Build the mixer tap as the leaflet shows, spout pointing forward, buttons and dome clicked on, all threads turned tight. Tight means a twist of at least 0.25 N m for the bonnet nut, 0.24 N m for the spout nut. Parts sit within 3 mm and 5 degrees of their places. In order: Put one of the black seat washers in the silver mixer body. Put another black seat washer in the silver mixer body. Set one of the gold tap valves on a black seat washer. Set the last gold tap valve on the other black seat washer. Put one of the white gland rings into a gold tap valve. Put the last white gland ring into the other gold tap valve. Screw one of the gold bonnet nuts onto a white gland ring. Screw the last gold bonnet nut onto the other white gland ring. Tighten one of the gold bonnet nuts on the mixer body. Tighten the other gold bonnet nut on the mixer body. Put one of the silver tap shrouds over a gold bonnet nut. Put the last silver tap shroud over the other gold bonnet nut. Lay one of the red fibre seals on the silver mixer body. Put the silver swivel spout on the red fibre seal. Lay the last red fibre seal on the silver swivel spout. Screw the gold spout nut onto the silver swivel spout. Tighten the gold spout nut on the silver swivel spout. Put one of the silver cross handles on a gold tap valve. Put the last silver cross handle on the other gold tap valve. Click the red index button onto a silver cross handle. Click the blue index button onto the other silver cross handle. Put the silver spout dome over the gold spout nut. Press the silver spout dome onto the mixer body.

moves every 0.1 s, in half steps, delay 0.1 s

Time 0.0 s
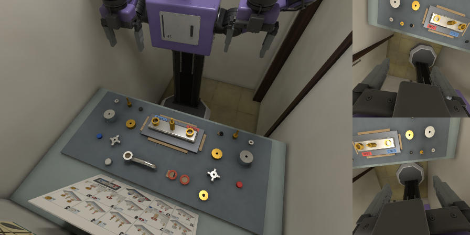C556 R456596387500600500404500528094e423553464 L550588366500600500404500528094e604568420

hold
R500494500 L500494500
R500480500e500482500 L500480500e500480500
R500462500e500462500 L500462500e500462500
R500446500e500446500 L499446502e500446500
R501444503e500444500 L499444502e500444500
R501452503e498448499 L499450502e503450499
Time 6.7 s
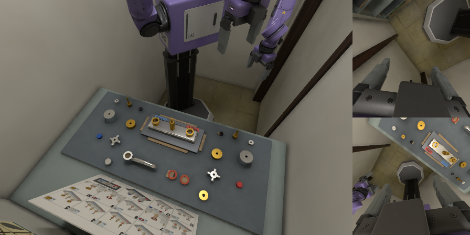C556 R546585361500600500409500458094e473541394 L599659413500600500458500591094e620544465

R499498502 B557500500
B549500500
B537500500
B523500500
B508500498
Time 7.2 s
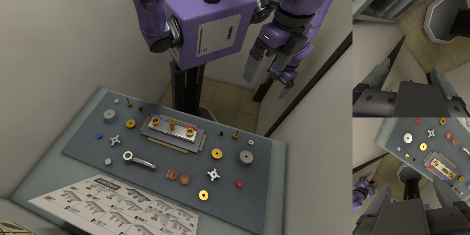C556 R558585337500600500409500458094e483542373 L610659389500600500458500591094e630544444

B500500492
B498500481
B500500468
R499502493 L498500495 B500500457
R498504490 B500500448
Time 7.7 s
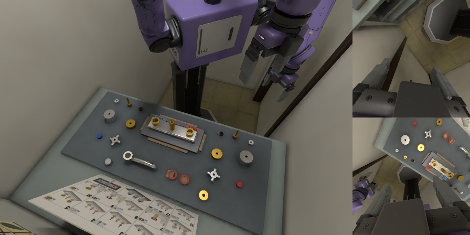C556 R550584337500600499407500464094e476541378 L606659385500600499464501593094e629544436

B500500440
B501500432
L497498503 B500500426
L498500499 B500500421
R499502497 B500500419
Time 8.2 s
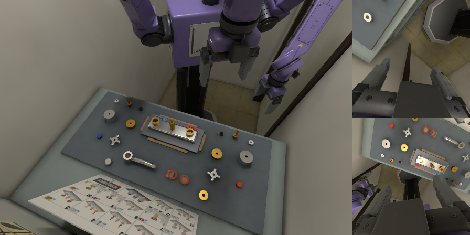C556 R522585335500600500401500487094e459541393 L587659368500600500487500599094e621544412

R498500499 B500500418
B500500418
B500500420
B500500425
B500500431
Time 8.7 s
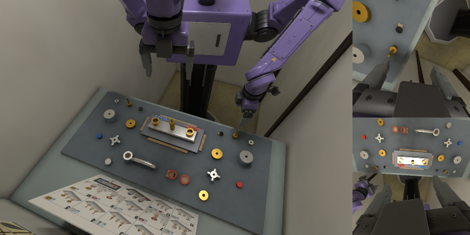C556 R487585342500600500401500516094e445541416 L560659354500600500517500599094e606544387

B500500438
R503500499 B500500447
B500500457
L502500501 B500500467
R503500499 B500500478
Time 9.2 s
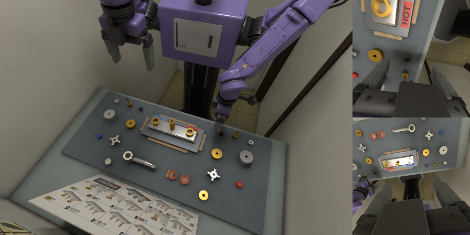C556 R466585352500600500406500535094e439541432 L540659350500600500536500593094e592544375

L504500500 B500500489
R503500497
hold
hold
hold
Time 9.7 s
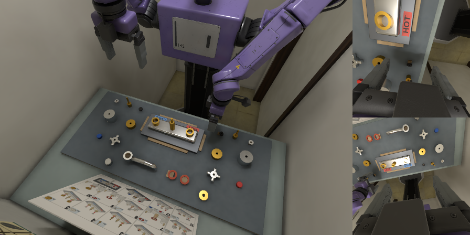C556 R464585354500600500408500538094e439542433 L537659350500600500539500592094e591544374

R499500502
hold
hold
hold
R500502500
R502512501
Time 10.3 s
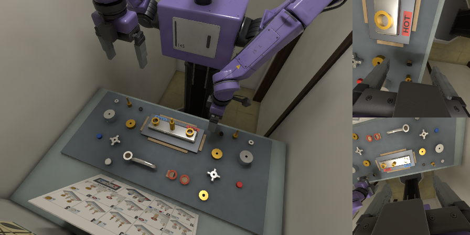C556 R464585354500600500408500538094e439541434 L537659350500600500539500592094e591544374

R506536501503500499500e504498500
R510566502504500500500e509496500
R512602503506498501500e514496498
R509632510505498498500e514494498
R500658520505498498500e517494501
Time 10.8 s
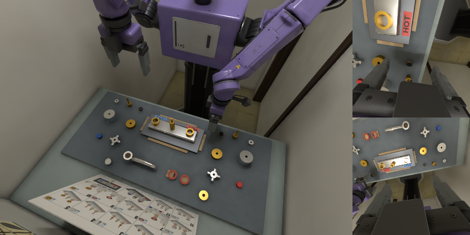C556 R465597354500600503407499538094e441541433 L537659350500600500539500592094e591544374

R487674534e519492502
R474682550e521492503
R465678565498498499500e521492503
R458666576e521492503
R455648583496498500500e520492504
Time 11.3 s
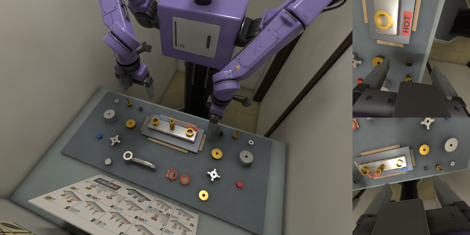C556 R461634363501600505407499536094e445539433 L537659350500600500539500592094e591544374

R454624585493500501500e518492504
R460598581493500501500e515494505
R468572567495500502500e514494504
R479548548e510496502
R488526527497500501500e508498501
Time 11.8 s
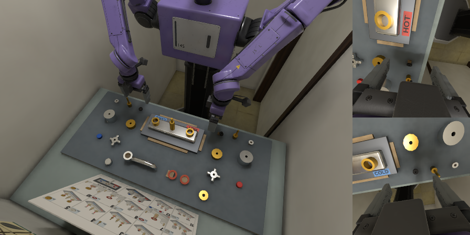C556 R453657379500600501407500536094e448538434 L537659350500600500539500592094e591544374

Re504498502
hold
hold
hold
R500506500500500500460 L505504498500500500460
R500518500500500500460 L513514495500500500460
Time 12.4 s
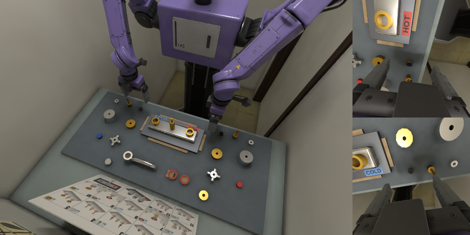C556 R452659382500600500407500536094e449538434 L537659350500600500539500592094e591544374

R499542502500500500460 L528536491500500500460
R500562500500500500481 L541558485500500500481
R500576500 L547572483
R500576500 L545572483
R500560500 L534558487
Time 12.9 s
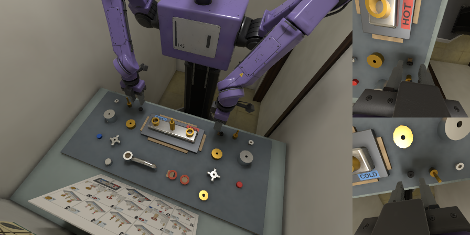C556 R452670382500600500407500536036e449543423 L544669348500600500539500592036e590547368

R501540503499500502500 L526540492
R502520501
hold
R500502500 L502502501
hold
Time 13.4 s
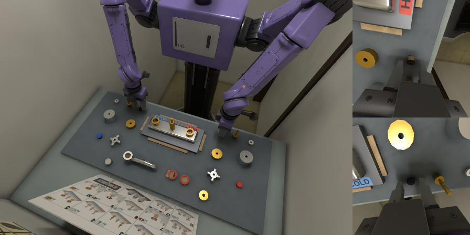C556 R452676382499600500407500536036e450546419 L548675346500600500539500592036e589549366

hold
hold
R502508501 L498510499500494500500
R503516499501500498500 L498522499501492498500
R503522499 L499530497501492498500
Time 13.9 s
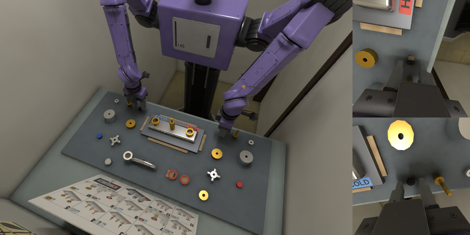C556 R452677382500600500407500536036e450547418 L548676346500600500537500593036e587550365

R499520497 L499530497
R498514499 L499520497
hold
hold
R502500501500500500479 L501500503499500502483
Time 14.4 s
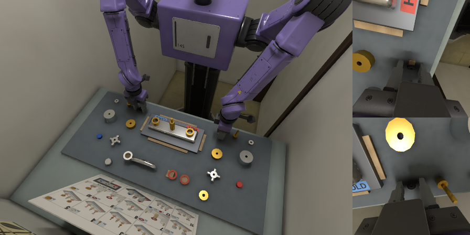C556 R452680382500600500407500536036e450549415 L548681346501600500535500594036e583551363

hold
R500500500
L500500500
hold
L508500497
L513500495
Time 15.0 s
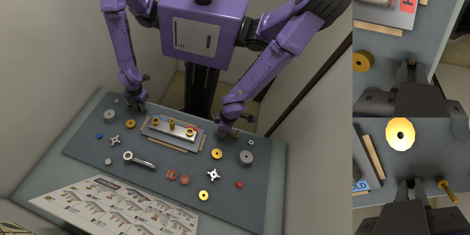C556 R452680382500600500407500536018e450549415 L548681346500600500535500594020e583551363

L518500493
L518500493
L511504496
L504506500
L497510501
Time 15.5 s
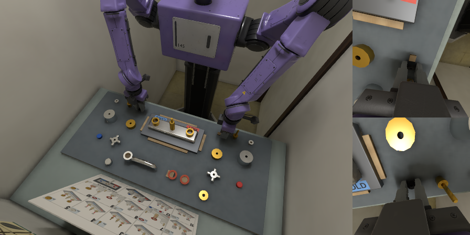C556 R452680382500600500407500536018e450549415 L551681345500600500535500594020e586552363

L497510501501500498507
hold
hold
hold
hold
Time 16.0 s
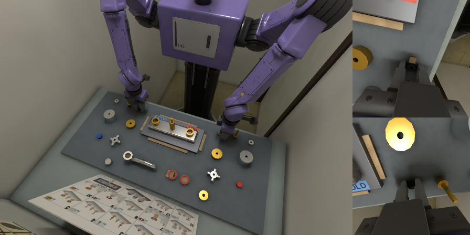C556 R452680382500600500407500536018e450549415 L551682345500600500535500594027e584552362

hold
L500498500500500500488
L500496500
hold
hold
hold
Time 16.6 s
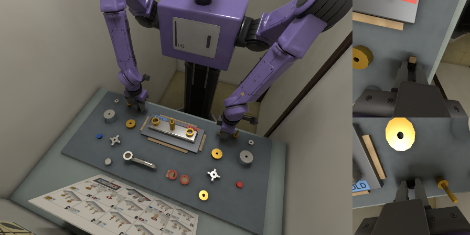C556 R452680382500600500407500536018e450549415 L551682345500600500535500594018e584552362

hold
R500488500 L500488500
R503476497 L498474499
R513458486 L489456500500496500500
R526446470 L476444500500488500500e528480525
R546438444 L447438496500476500500e505480524
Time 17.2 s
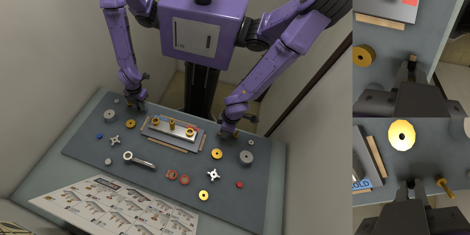C556 R453676380500600500407500536018e451546419 L550677345500600500534500594018e588549365

R562436424 L423440492500464500500e476480520
R572440411500500500500 L403446488500458500500e448484514
R575446409 L393452486501454503500e436486511
R569454417 L389456488501452503500e430492511
R561464431 L391460489501452503500e428496510
